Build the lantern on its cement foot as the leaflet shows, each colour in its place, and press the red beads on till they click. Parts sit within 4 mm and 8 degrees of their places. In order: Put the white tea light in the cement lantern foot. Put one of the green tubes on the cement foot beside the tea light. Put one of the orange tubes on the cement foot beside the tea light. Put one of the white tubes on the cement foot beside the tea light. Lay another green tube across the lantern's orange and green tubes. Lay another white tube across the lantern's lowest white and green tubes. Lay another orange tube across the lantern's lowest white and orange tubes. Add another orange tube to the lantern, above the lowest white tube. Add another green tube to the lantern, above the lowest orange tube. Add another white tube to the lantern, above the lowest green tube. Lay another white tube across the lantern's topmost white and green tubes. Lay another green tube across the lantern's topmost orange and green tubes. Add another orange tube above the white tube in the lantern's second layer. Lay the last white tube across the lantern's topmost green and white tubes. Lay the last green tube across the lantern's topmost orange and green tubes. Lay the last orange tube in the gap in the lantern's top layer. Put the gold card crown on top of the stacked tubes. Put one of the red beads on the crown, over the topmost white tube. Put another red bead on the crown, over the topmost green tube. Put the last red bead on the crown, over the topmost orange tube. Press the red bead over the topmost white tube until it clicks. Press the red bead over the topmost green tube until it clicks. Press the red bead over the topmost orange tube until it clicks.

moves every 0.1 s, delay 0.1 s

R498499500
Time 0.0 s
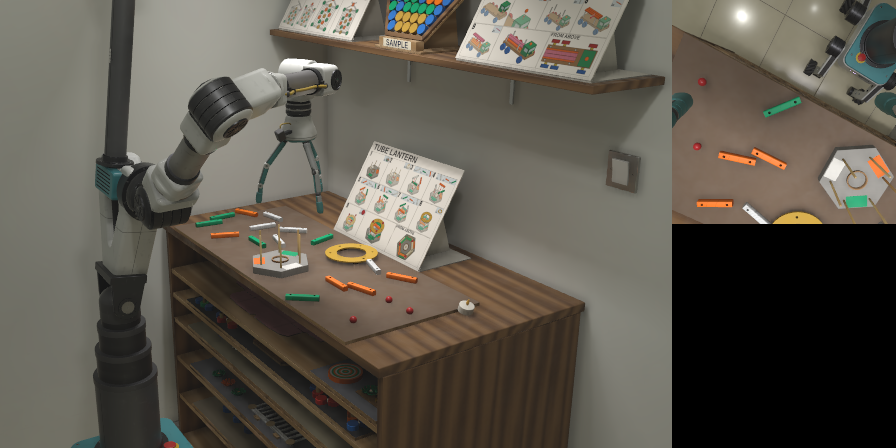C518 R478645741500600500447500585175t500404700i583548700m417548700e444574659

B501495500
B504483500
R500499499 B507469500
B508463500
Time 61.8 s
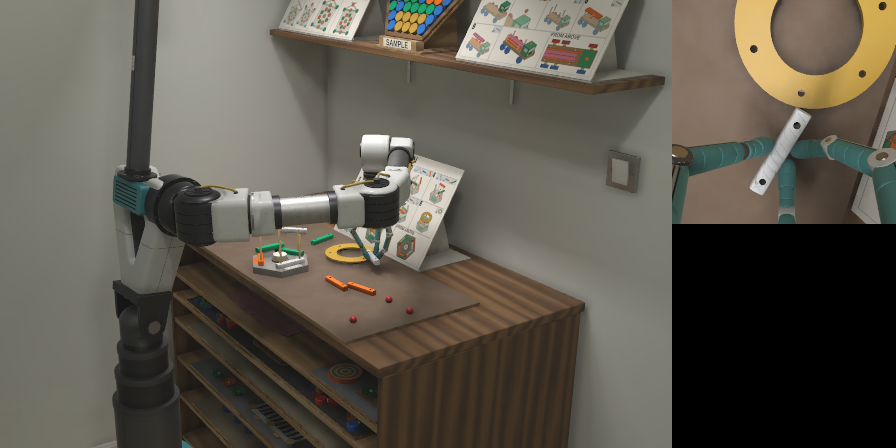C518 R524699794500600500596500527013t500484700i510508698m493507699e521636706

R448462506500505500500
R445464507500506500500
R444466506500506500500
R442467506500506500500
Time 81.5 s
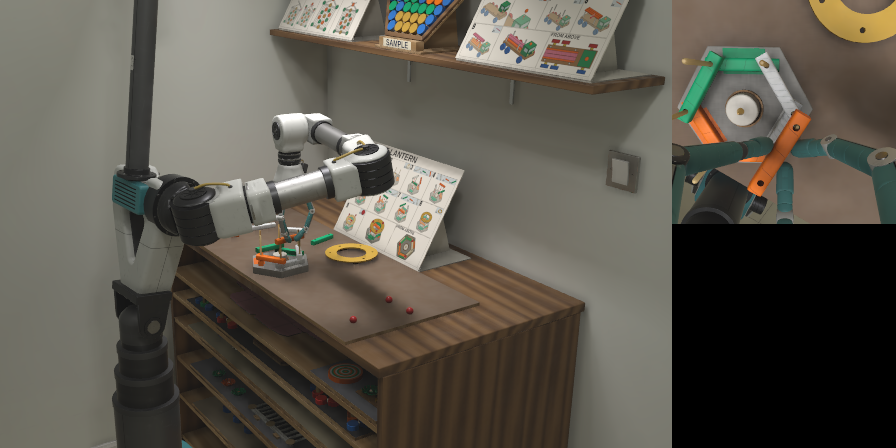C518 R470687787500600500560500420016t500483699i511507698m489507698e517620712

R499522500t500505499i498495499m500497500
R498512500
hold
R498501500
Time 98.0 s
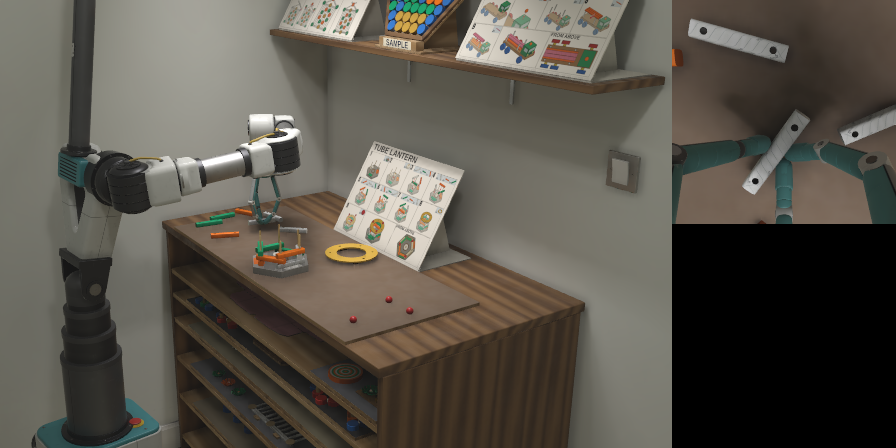C518 R443702877500600500545500411010t500480699i504505699m493505698e461629790

R517465447500520500500m502498499
R519468440500522500500e516483442
R519470438499524500500
R518472437499524500500
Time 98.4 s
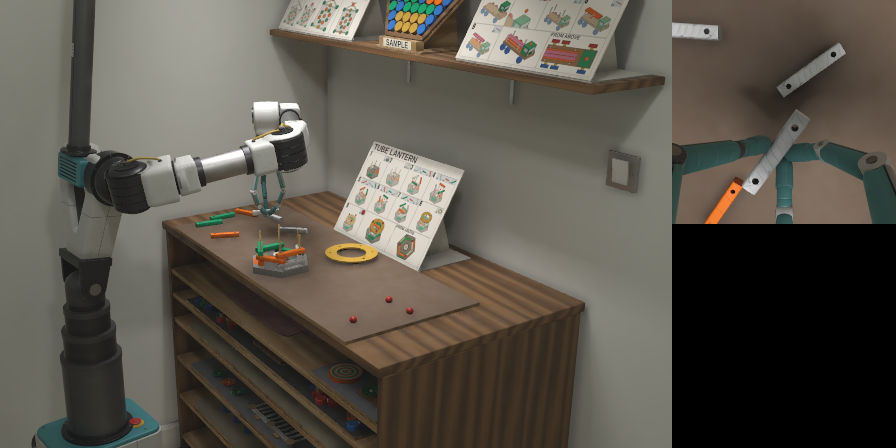C518 R449690860500600501524501403010t500480699i504505699m493504698e467623775

R518472437499524500500
R519472437499524500500
R519474437499524500500
R520478436499524500500
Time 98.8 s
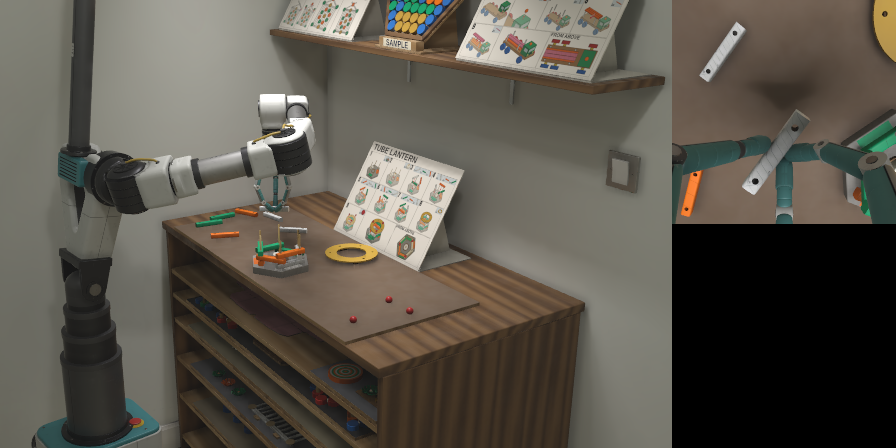C518 R456681838501600501495501400010t500480699i504505699m493504698e470619753

R520484436499524500500
R519491436499523500500e492505436
R516503447499519500500
R511513460499514500500
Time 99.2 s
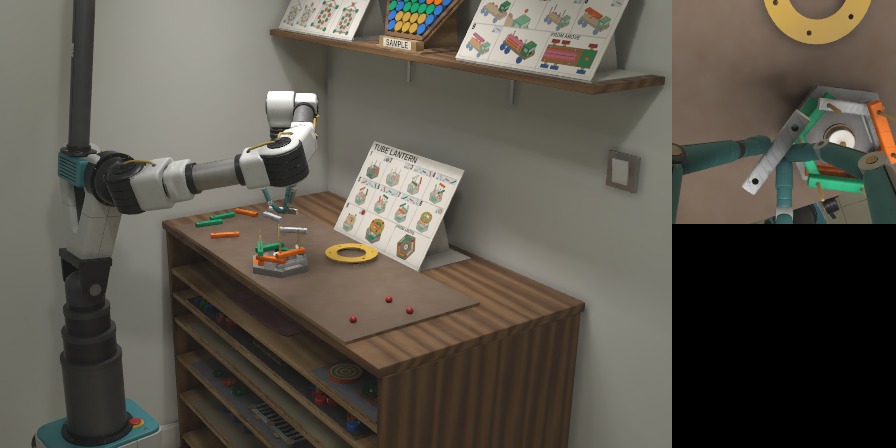C518 R463677816501600500468501405010t500480699i504505699m493504698e469619732

R506514478
hold
hold
Ri496494498
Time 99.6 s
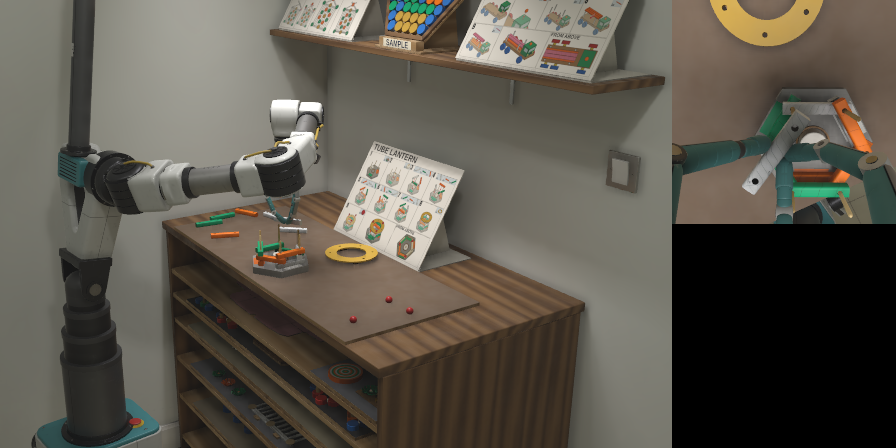C518 R466681808500600500460500409010t500480699i504505699m493504698e467622721

R498499500500500500500
hold
R499499499500498500500
R500499498500493500500
R501500498500491500500
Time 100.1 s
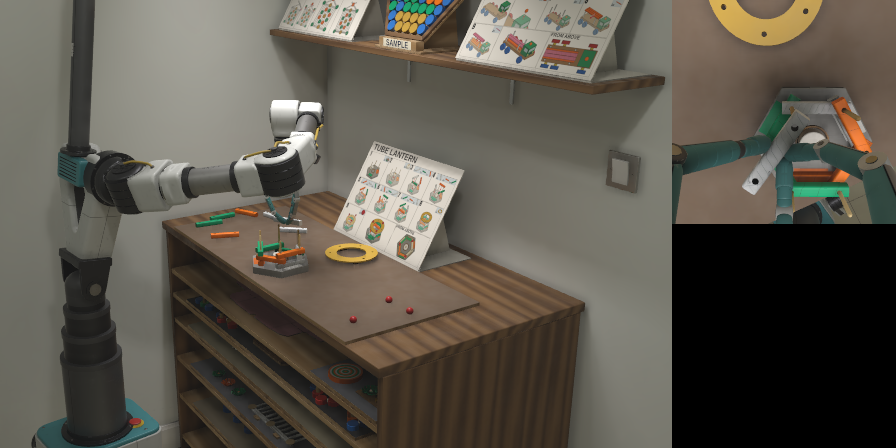C518 R466681808500600500460500408010t500480699i504505699m493504698e467622721

hold
R500503500
R499506500
R498510500
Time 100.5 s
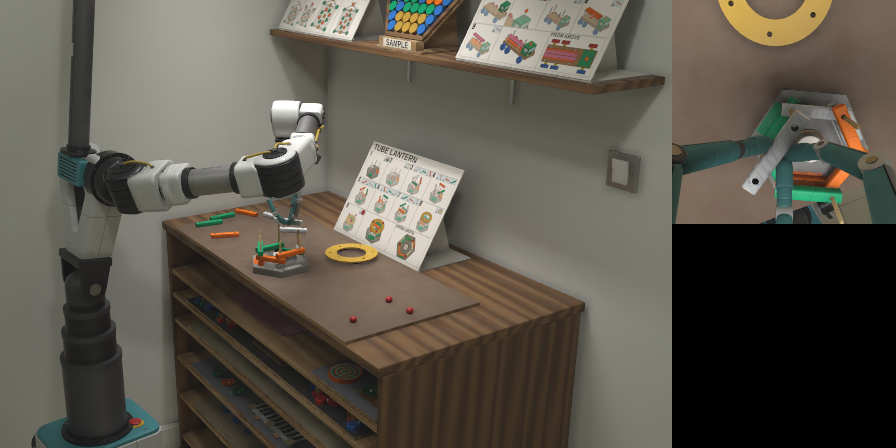C518 R466681808500600500467500406010t500480699i504505699m493504698e467623721

R498512500
R498518500
R499526500
R499529500
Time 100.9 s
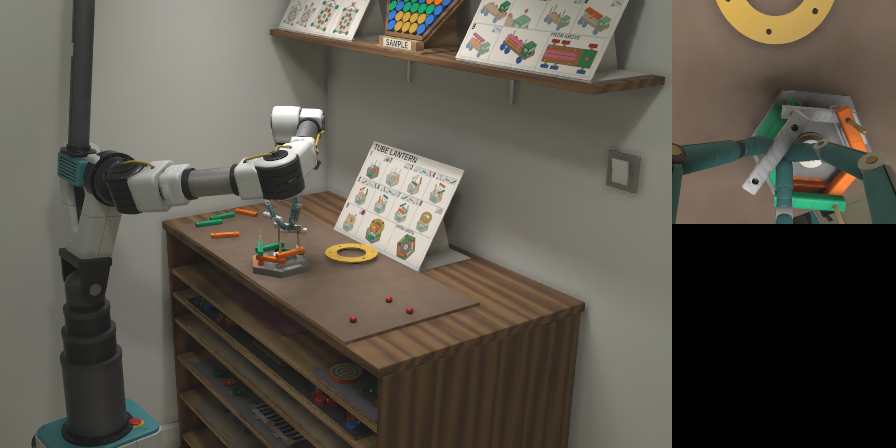C518 R466686808500600500467500405010t500480699i504505699m493504698e467625720

R499526500
R498517500
hold
Rm501498500
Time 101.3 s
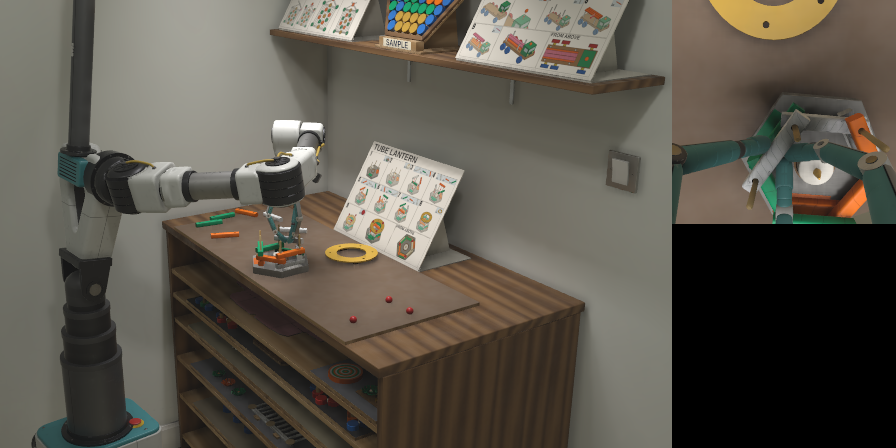C518 R466695808500600500467500405010t500480699i504505699m493504698e467628720

hold
hold
R499500500t500503499i498497499m501499499
Rt500501500i501500500m500500499
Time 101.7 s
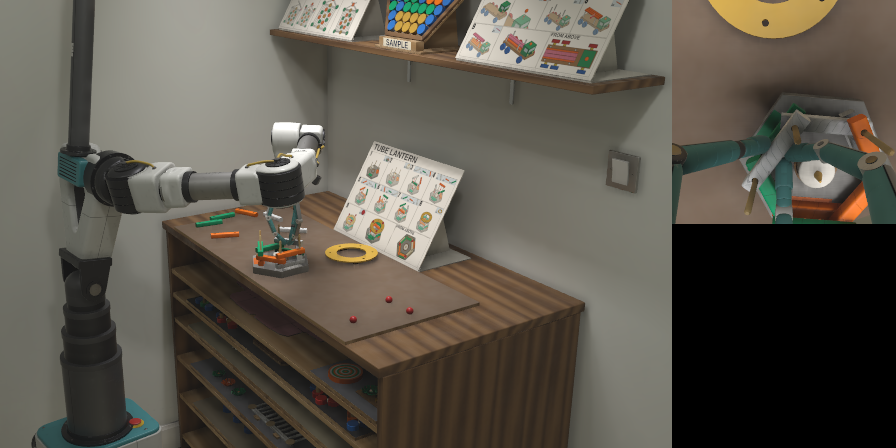C518 R466696808500600500467500405010t500480699i504505699m492504699e467629719

Rt500499500m499501500
Rt500498500i502501500m498501500
R498499501t500498500i502501500m497501500
R498497501t500497500i503501500m497501500
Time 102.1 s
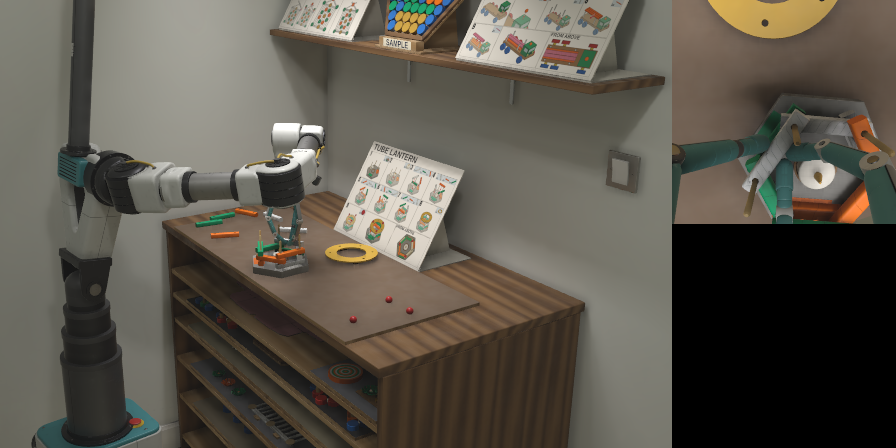C518 R467696808500600500467500405013t500478699i505506699m492505698e467629719

R498484501t500492500i511505500m489506501e499493499
R499468501t500494500i514506500m489506501e498486499
R499450504t500498500m492505501
R498443511500499500500t500502500i506502500
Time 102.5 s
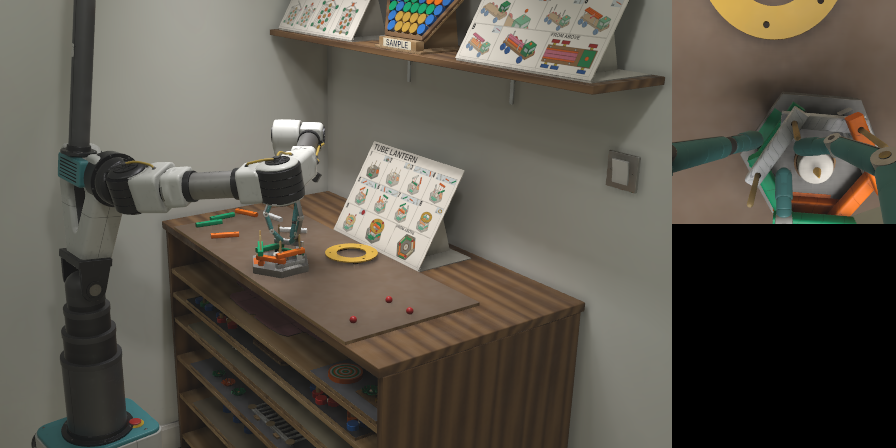C518 R466692808500600500467500405033t500471699i516510699m481511699e467627720

R498456530500497500500t500503500m499501500
R498476549500496500500
R499496563500495500500
R499509568500495500500t500501500
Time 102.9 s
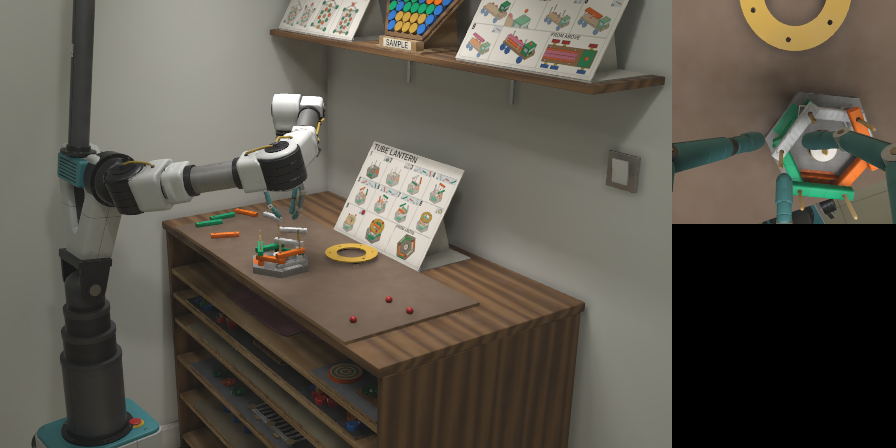C518 R466677816500600500470500405038t500474699i522512699m479513699e468620729

R498517567500495499500
R498523566500495499500e501503561
R498526565501495499500
R499527564501495499500
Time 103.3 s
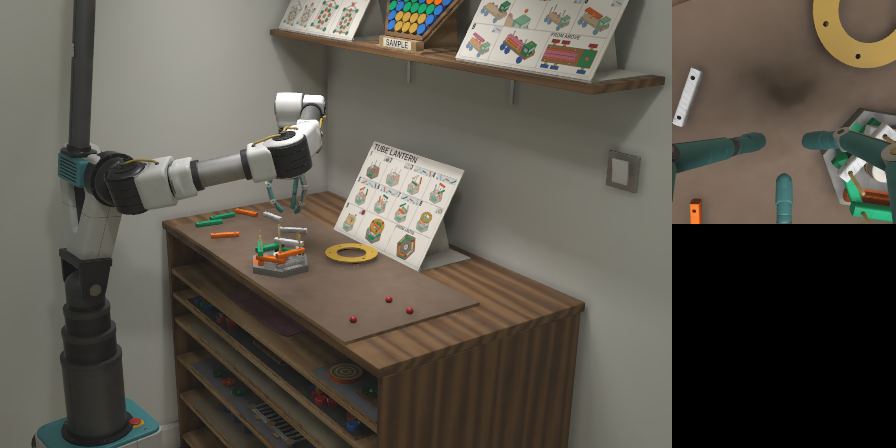C518 R466682839500600499475499403037t500475699i522512699m479513699e470620751

R499529564501494499500
R499530561501495499500
R498533549501496499500
R498533534501497499500
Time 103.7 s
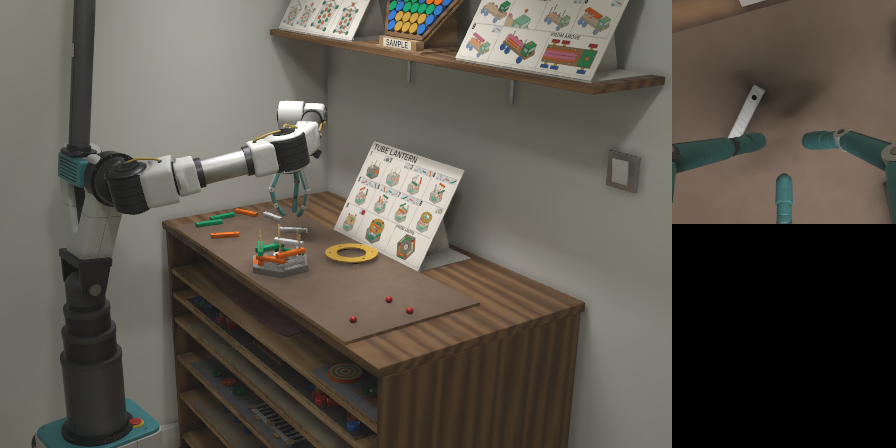C518 R466692860500600499482499402037t500475699i522512699m478513699e467623772

R499523518
R499512507
hold
hold
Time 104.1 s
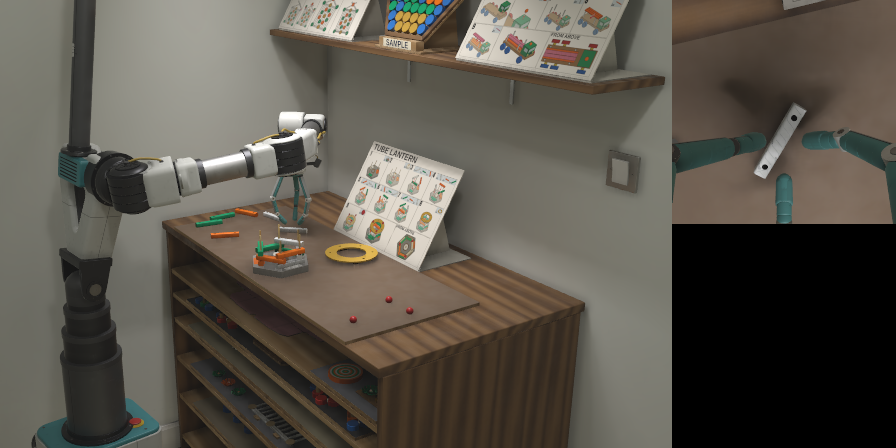C518 R466701869500600499484499401037t500475699i522512699m478513699e465627780

hold
hold
R498505500t500504500i496498500m504498500
R498511500
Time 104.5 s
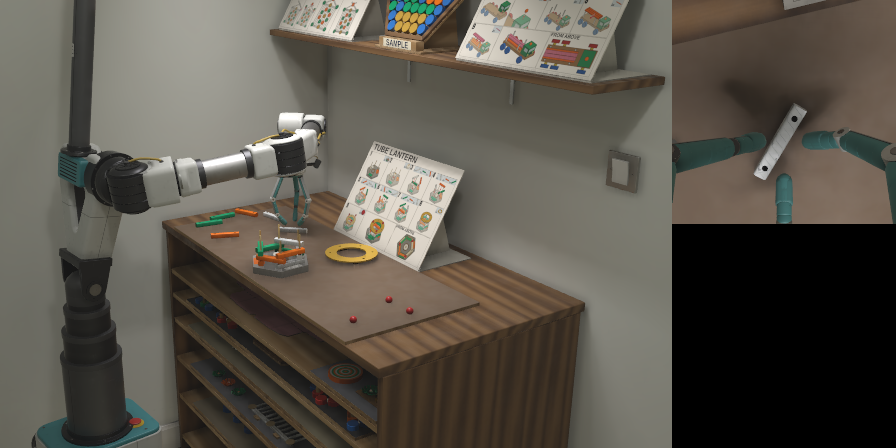C518 R466701869500600500484500401037t500475699i522512699m479513699e466628780

R498516500t500504500i496498500m504498500
R499516500t500504500i496498500m504498500
R499511500t500504500m504498500
R498507500t500504500i497498500m504497500
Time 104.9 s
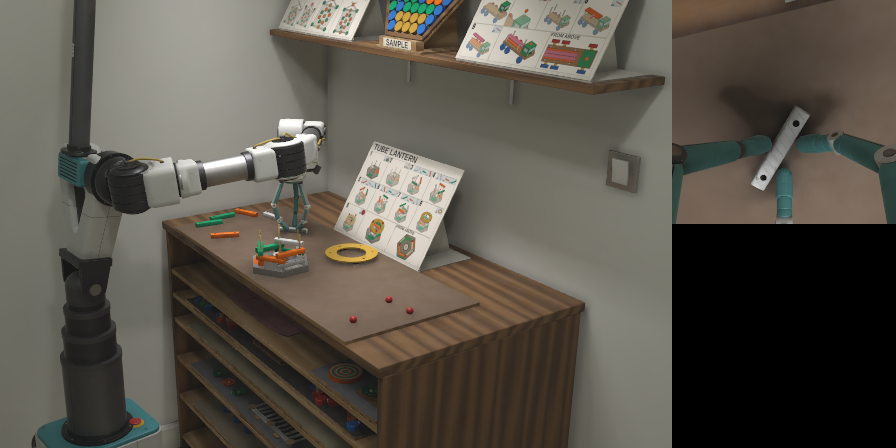C518 R466706869500600500484500401024t500481699i516509699m484510699e466630780

Rt500504500i497498500m504497500
Rt500499500i497498500m504497500
R499500500t500499500i501500500m504497500
Rm504496500
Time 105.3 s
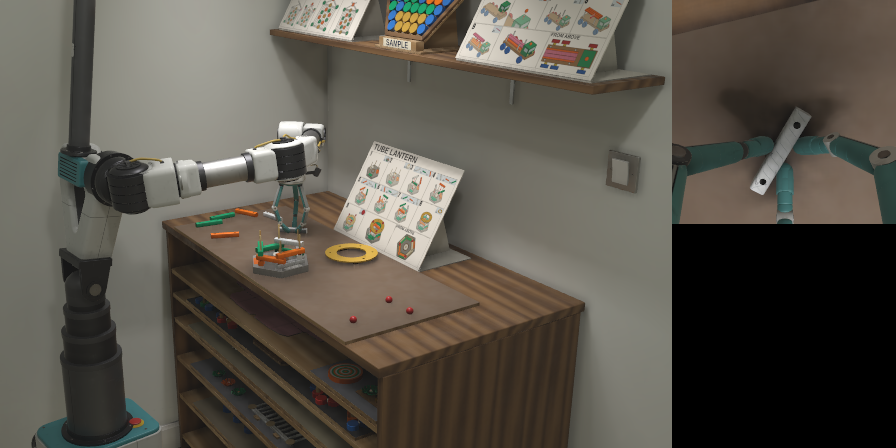C518 R466708869500600500484500401019t500482700i513508699m488508700e466631780

Rt500503499i498498499m502498499
R499497500t500507498i493496498m504496498
R499485500
R498472497500498500500i496497499m504496498
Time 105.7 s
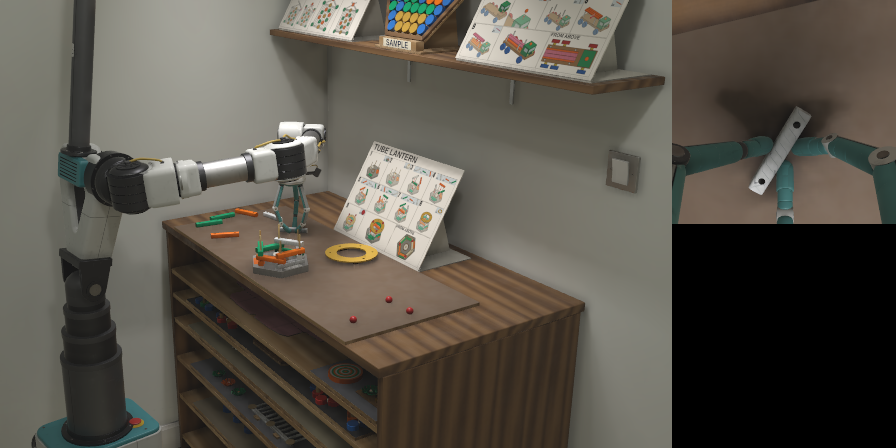C518 R466708869500600500484500401015t500483699i511507698m491507699e466631780

R495462484500494500500t500505499i500497500
R492460469500488500500i498497499m504496498
R490462455500483500500i497497499
R488465448500480500500e509485450
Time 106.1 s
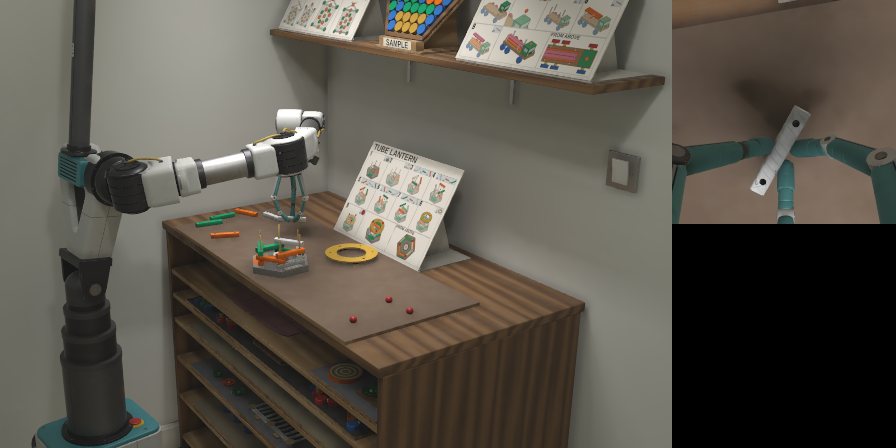C518 R465696863501600500493500400014t500483699i510507698m491507699e467626776

R487468444499479501500e507487448
R487469444499479501500
R487470443499479501500
R487471443499479500500
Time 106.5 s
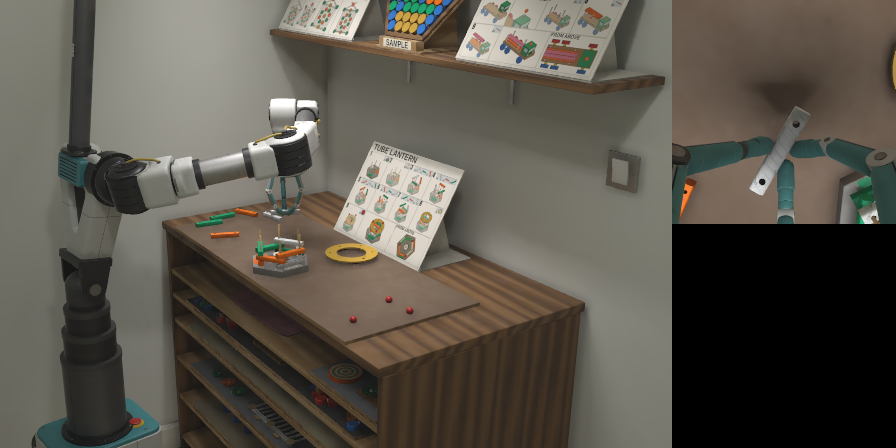C518 R461685844500600501517501401014t500483700i510507698m492507699e470621758

R487475442499478500500
R487479441499478500500
R487486439499478501500m502496499
R487493441499480501500
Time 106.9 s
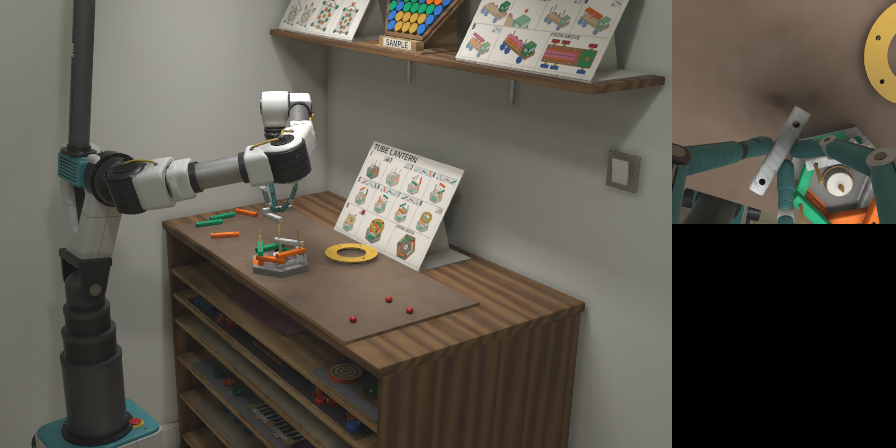C518 R458678824501600501541500409014t500483700i510507698m492507699e470620740

R489504451499484501500e492509453
R491514465499488500500
R494513482
R496508493
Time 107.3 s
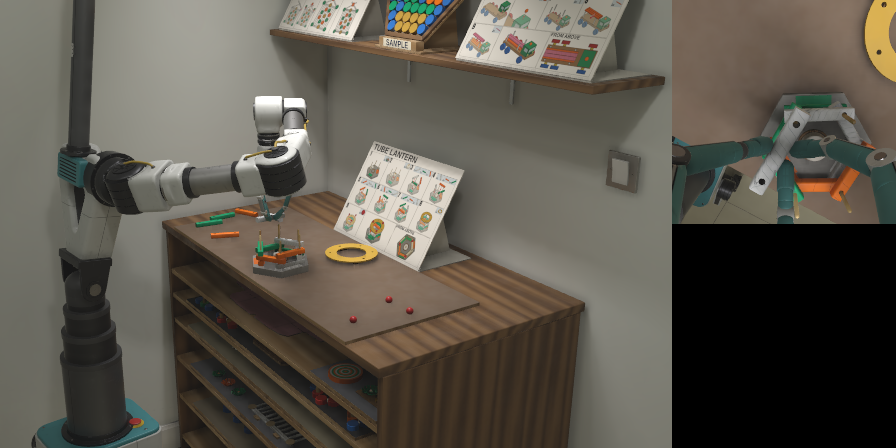C518 R455679808500600501558500418014t500483700i509507698m491507699e467623723

R498502499
hold
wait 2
R499500500
R499502500
